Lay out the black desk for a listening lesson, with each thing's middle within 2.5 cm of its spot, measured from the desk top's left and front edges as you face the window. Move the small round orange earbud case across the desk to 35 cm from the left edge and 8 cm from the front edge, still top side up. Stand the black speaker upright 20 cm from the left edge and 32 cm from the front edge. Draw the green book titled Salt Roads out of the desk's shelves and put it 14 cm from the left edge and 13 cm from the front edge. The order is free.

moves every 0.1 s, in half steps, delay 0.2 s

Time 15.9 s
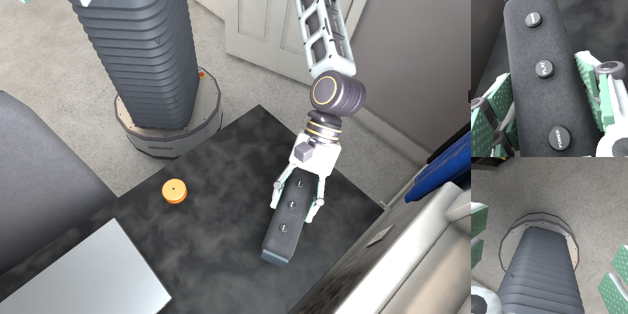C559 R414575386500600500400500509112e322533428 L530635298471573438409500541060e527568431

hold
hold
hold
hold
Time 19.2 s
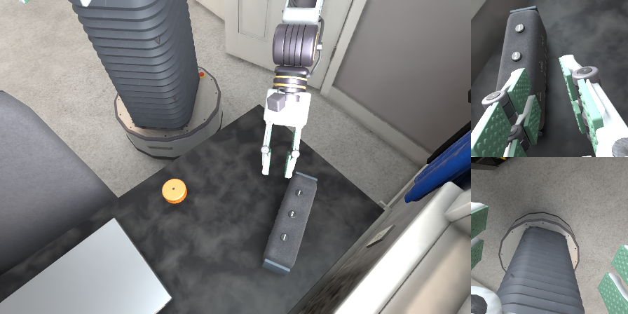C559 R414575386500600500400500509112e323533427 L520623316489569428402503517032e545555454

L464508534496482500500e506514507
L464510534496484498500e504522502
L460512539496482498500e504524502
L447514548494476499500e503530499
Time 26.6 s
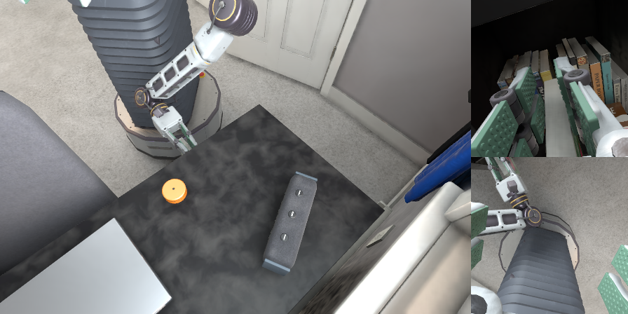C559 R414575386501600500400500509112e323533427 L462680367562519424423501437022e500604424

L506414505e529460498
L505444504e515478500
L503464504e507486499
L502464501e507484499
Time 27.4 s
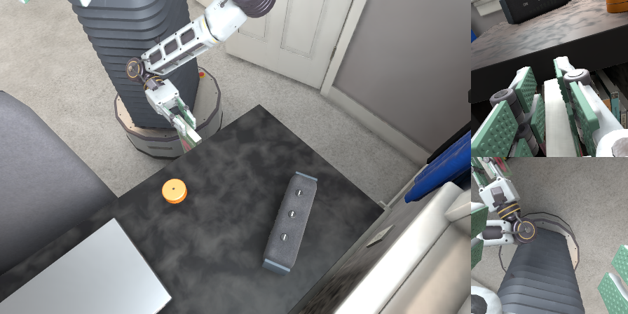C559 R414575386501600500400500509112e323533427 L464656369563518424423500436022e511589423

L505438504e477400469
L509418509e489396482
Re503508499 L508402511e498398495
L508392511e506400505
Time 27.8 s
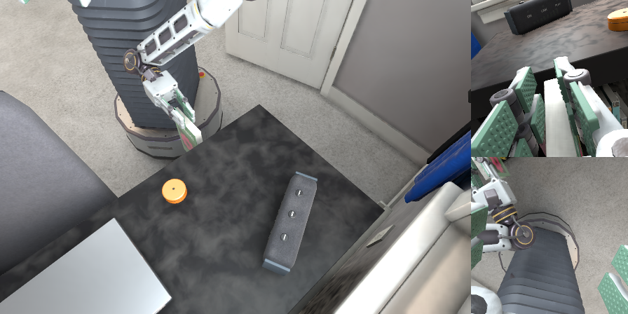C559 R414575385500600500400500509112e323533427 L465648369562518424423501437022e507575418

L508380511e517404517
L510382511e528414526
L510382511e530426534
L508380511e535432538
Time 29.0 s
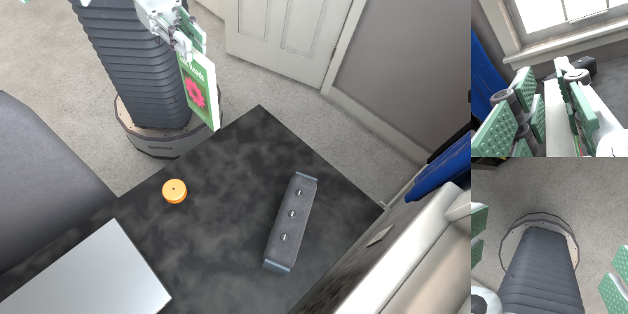C559 R414575386501600500400501509112e323534427 L481588365563518424423500436022e529535440

L584498429e545570536
L582498428e531554528
L578500433
L566504443
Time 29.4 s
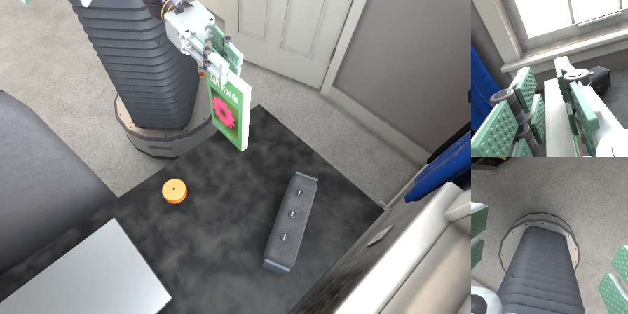C559 R414575386500600500400500509112e323534427 L499589349563517425423500436022e540549448

L547512460
L522522482
L504528497
L496522503
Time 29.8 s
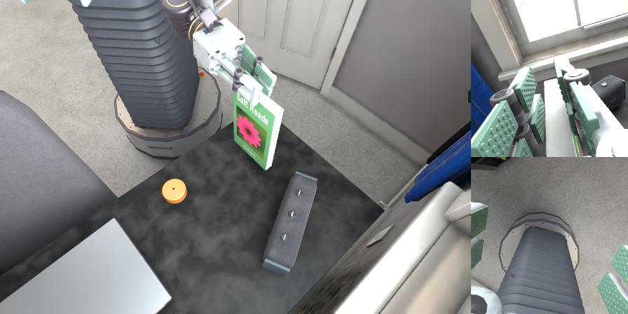C559 R414575386500600500400500509112e323533427 L511591338563517424423500436022e543554451

L496512503
hold
hold
L497498501500500500524
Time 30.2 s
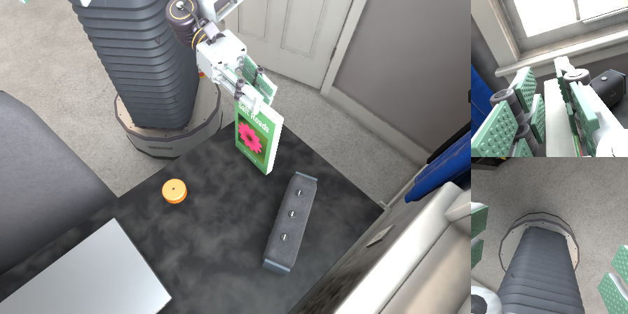C559 R414575386501600500400500509112e323533427 L512596338563517424423500436022e543556450

hold
hold
L498496504
hold
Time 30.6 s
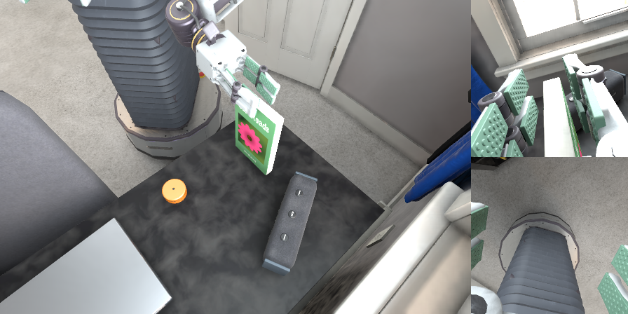C559 R414575386501600500400500509112e323533427 L511596338563517424423500436045e543556450

hold
L496494505
L486484516
L476472528e499486502
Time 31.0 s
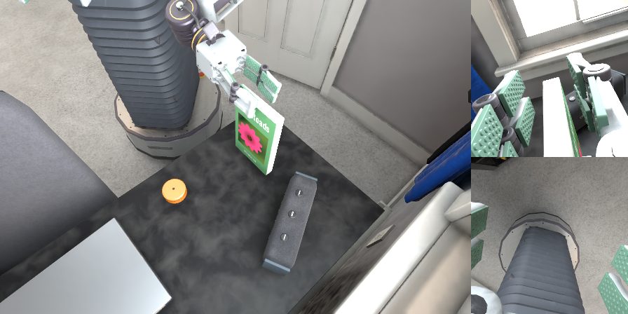C559 R414575386500600500400500509112e323533427 L511596338563517424423500436046e543556450

L468464540
L459466549
L449478562
L440488571
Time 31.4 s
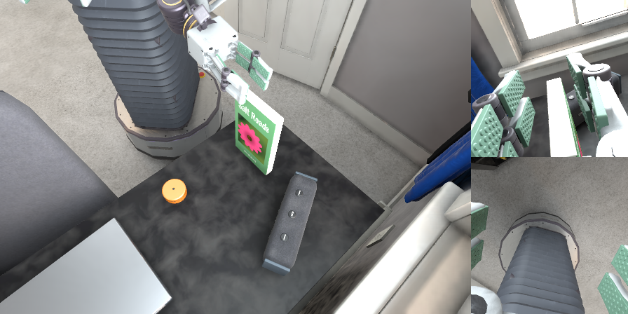C559 R414575386500600500400500509112e323534427 L507592343563517424423500436046e543554451

L437494574
L441496570e487488481
L454496556e485490480
L466496539
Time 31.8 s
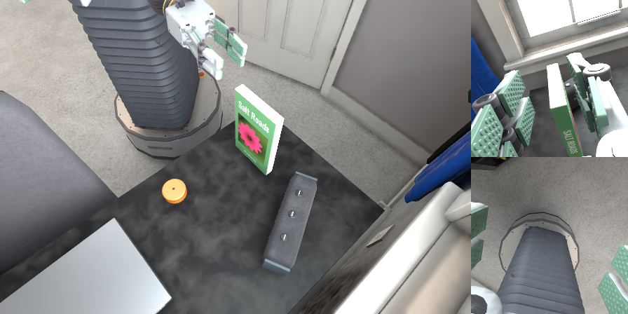C559 R414575386500600500400500509112e323534427 L495589358563517424423500437046e543554451

L481498522
hold
hold
hold
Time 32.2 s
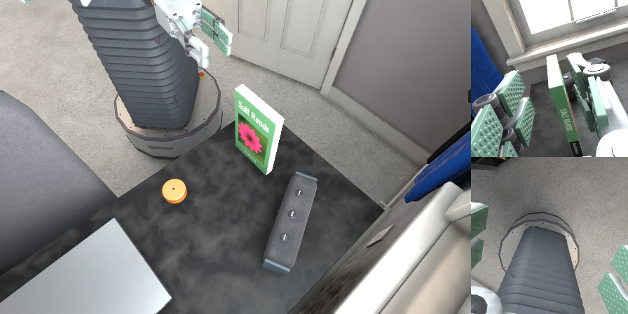C559 R414575386500600500400500509112e323534427 L489589365563517424423500436046e541553449

hold
hold
hold
hold
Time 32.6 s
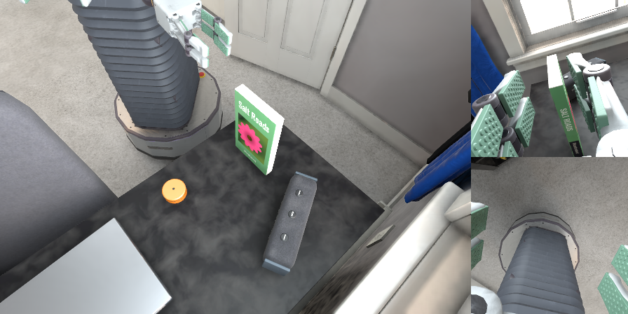C559 R414575386500600500400500509112e323534427 L489589365563517424423500436046e541552448

hold
hold
hold
hold
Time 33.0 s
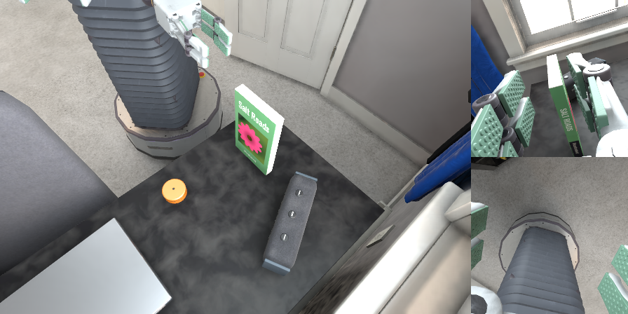C559 R414575386500600500400500509112e323534427 L489589365563517424423500436046e541552448

done
